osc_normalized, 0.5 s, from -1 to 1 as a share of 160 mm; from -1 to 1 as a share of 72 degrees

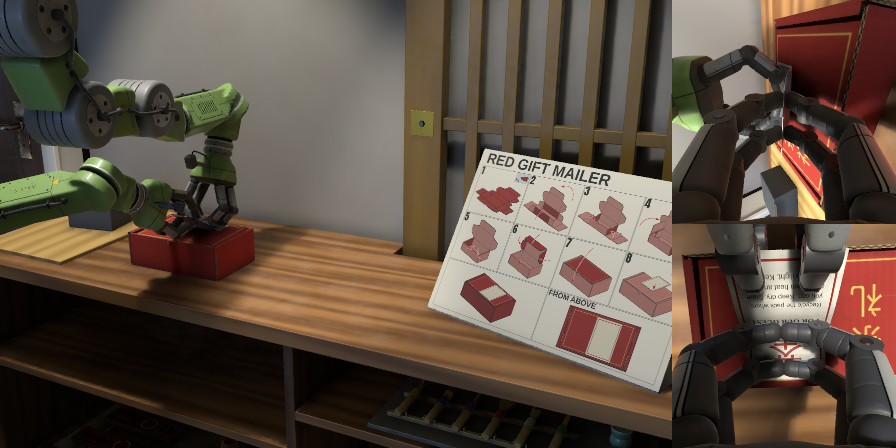R 536 -120 77, -37 0 -93, 0 100 0, 0, tips 18 -8 130, 18 5 130, -18 6 129, -18 -7 129. L 481 -120 111, 88 0 -48, -48 0 -88, 0, tips 18 6 146, 18 -6 146, -18 -6 146, -18 6 146. Base. Camera -675 -1100 572, 83 46 -31, 48 -88 -2

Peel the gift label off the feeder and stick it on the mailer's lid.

[-0.002, 0.000, -0.030, 0.000, 0.000, 0.000, 1.00, 0.000, 0.062, -0.047, 0.000, -0.093, -0.066, 0.000, -0.096, -0.064, 0.000, 0.098, -0.066, 0.000, -0.001, 0.001, 0.000, 0.000, 0.000, 1.00, 0.000, 0.000, 0.000, 0.000, 0.000, 0.000, 0.000, 0.000, 0.000, 0.000, 0.000, 0.000, 0.000, 0.000, 0.000]
